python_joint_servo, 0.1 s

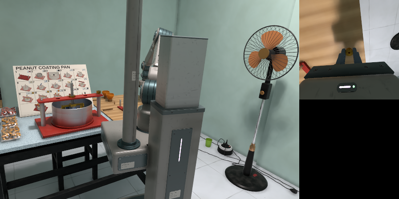R joints 30 47 21 86 -20 50 -8, 621 -168 52, 0 0 -100, 10 -100 0, 22. Torso joints 400. Base. Camera -785 360 489, 89 -36 -29, -35 -93 7
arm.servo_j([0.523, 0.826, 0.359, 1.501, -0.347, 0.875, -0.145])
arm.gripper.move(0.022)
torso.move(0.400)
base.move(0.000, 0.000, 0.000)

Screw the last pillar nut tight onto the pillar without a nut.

arm.servo_j([0.512, 0.740, 0.405, 1.577, -0.351, 0.895, -0.210])
arm.gripper.move(0.001)
